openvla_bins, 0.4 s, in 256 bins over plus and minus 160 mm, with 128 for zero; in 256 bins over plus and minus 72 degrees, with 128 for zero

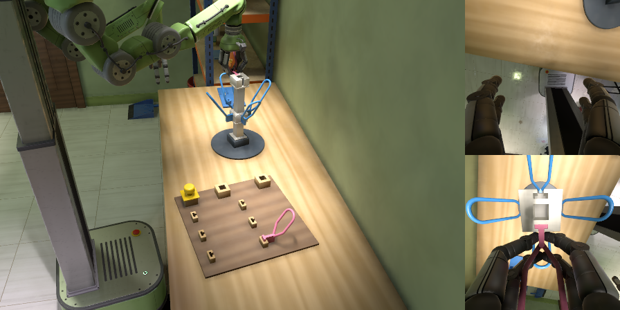R -1 -311 1531, -2 83 56, -89 24 -40, 2, tips 18 -10 145, 18 8 146, -18 4 145, -18 -6 145. L -296 -331 1632, -1 81 58, 33 55 -76, 126, tips 18 74 147, 18 -74 147, -18 -74 147, -18 74 147. Base. Camera 1737, 1 -81 -59

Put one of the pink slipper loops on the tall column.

128 118 121 128 128 128 16 128 119 130 128 140 133 128 140 133 128 116 133 128 128 128 128 128 128 255 128 128 128 128 128 128 128 128 128 128 128 128 128 128 128
